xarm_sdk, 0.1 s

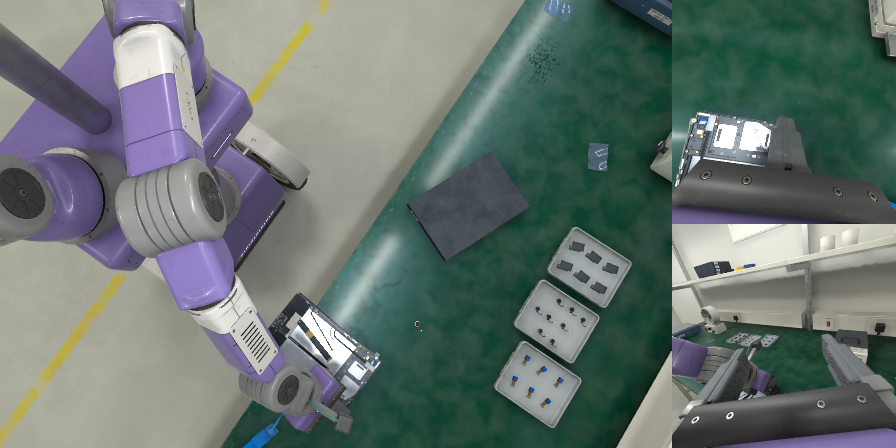R 463 -340 294, 86 50 -9, 50 -86 4, 94. L 590 -177 43, 58 -5 -81, -8 -100 0, 0. Camera 470 -9 932, -9 12 -99, 82 57 0
right.set_servo_cartesian([463.2, -340.2, 294.3, 157.3, -84.6, 52.8])
right.set_gripper_position(850)
left.set_servo_cartesian([590.4, -177.5, 42.9, 179.9, -35.6, -4.4])
left.set_gripper_position(0)

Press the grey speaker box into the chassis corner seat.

right.set_servo_cartesian([463.5, -340.2, 294.6, 157.4, -84.5, 52.7])
left.set_servo_cartesian([592.7, -160.4, 63.6, 180.0, -35.2, -7.5])
left.set_gripper_position(362)
